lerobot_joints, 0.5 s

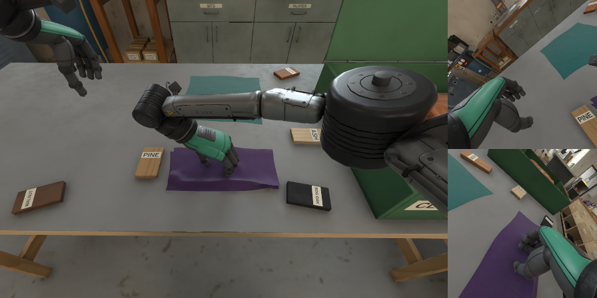R joints 97 -4 -102 69 -101 115 -18, 485 17 816, 0 -4 -100, 0 -100 4, 31, tips 15 23 124, 21 68 126, 4 69 126, -13 70 121, -28 74 109. L joints 68 57 -33 107 57 -90 31, 568 295 999, 0 1 -100, -100 0 0, 50, tips 15 -14 125, 21 -79 126, 4 -79 125, -12 -80 122, -28 -81 109. Torso joints 191. Base. Head 0 38. Camera 167 0 1234, 66 0 -75, 0 -100 0
{"right_j1.pos": 96.8, "right_j2.pos": -4.4, "right_j3.pos": -102.1, "right_j4.pos": 69.1, "right_j5.pos": -101.0, "right_j6.pos": 115.3, "right_j7.pos": -17.8, "right_grip.pos": 32, "right_thumb_x.pos": 14.8, "right_thumb_y.pos": 23.0, "right_thumb_z.pos": 123.9, "right_index_x.pos": 20.8, "right_index_y.pos": 68.3, "right_index_z.pos": 125.6, "right_middle_x.pos": 4.1, "right_middle_y.pos": 68.9, "right_middle_z.pos": 125.5, "right_ring_x.pos": -12.7, "right_ring_y.pos": 69.7, "right_ring_z.pos": 121.4, "right_little_x.pos": -27.9, "right_little_y.pos": 73.5, "right_little_z.pos": 109.4, "left_j1.pos": 67.5, "left_j2.pos": 57.3, "left_j3.pos": -33.1, "left_j4.pos": 106.7, "left_j5.pos": 57.5, "left_j6.pos": -90.4, "left_j7.pos": 31.5, "left_grip.pos": 52, "left_thumb_x.pos": 15.0, "left_thumb_y.pos": -14.4, "left_thumb_z.pos": 124.6, "left_index_x.pos": 21.5, "left_index_y.pos": -79.1, "left_index_z.pos": 125.7, "left_middle_x.pos": 4.0, "left_middle_y.pos": -79.1, "left_middle_z.pos": 125.3, "left_ring_x.pos": -12.3, "left_ring_y.pos": -79.6, "left_ring_z.pos": 121.5, "left_little_x.pos": -27.8, "left_little_y.pos": -81.5, "left_little_z.pos": 109.3, "t1.pos": 191.3, "forward.pos": 0.0, "left.pos": 0.0, "turn_left.pos": 0.0, "pan.pos": 0.0, "tilt.pos": 38.0}

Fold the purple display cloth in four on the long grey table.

{"right_j1.pos": 96.5, "right_j2.pos": -6.4, "right_j3.pos": -102.3, "right_j4.pos": 66.4, "right_j5.pos": -101.1, "right_j6.pos": 115.3, "right_j7.pos": -18.5, "right_grip.pos": 13, "right_thumb_x.pos": 14.5, "right_thumb_y.pos": 31.1, "right_thumb_z.pos": 124.4, "right_index_x.pos": 20.8, "right_index_y.pos": 56.7, "right_index_z.pos": 125.7, "right_middle_x.pos": 4.1, "right_middle_y.pos": 57.3, "right_middle_z.pos": 125.6, "right_ring_x.pos": -12.7, "right_ring_y.pos": 59.9, "right_ring_z.pos": 121.4, "right_little_x.pos": -28.0, "right_little_y.pos": 63.0, "right_little_z.pos": 109.5, "left_j1.pos": 67.6, "left_j2.pos": 57.2, "left_j3.pos": -33.1, "left_j4.pos": 106.6, "left_j5.pos": 57.4, "left_j6.pos": -90.4, "left_j7.pos": 31.4, "left_grip.pos": 52, "left_thumb_x.pos": 15.1, "left_thumb_y.pos": -14.9, "left_thumb_z.pos": 124.6, "left_index_x.pos": 21.4, "left_index_y.pos": -79.3, "left_index_z.pos": 125.7, "left_middle_x.pos": 4.0, "left_middle_y.pos": -79.1, "left_middle_z.pos": 125.2, "left_ring_x.pos": -12.3, "left_ring_y.pos": -79.8, "left_ring_z.pos": 121.5, "left_little_x.pos": -27.8, "left_little_y.pos": -81.7, "left_little_z.pos": 109.3, "t1.pos": 191.1, "forward.pos": 0.0, "left.pos": -0.1, "turn_left.pos": 0.0, "pan.pos": -0.1, "tilt.pos": 38.0}
